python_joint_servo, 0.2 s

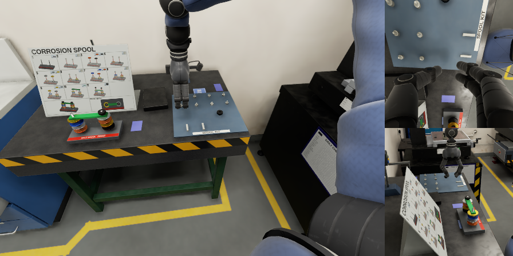R joints 130 36 -128 114 -67 24 -2, 707 -220 114, 0 1 -100, -96 28 0, 32, tips 0 -28 176, 15 27 178, -15 27 178. Torso joints 511. Base. Camera 132 -37 531, 67 -27 -69, -38 -93 0
arm.servo_j([2.277, 0.634, -2.230, 1.981, -1.163, 0.426, -0.041])
arm.gripper.move(0.032)
arm.move_thumb(0.000, -0.028, 0.176)
arm.move_index(0.015, 0.027, 0.178)
arm.move_middle(-0.015, 0.027, 0.178)
torso.move(0.511)
base.move(0.000, 0.000, 0.000)

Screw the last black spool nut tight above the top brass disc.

arm.servo_j([2.276, 0.725, -2.249, 1.998, -1.207, 0.388, -0.385])
arm.move_thumb(0.000, -0.027, 0.176)
arm.move_middle(-0.015, 0.026, 0.178)
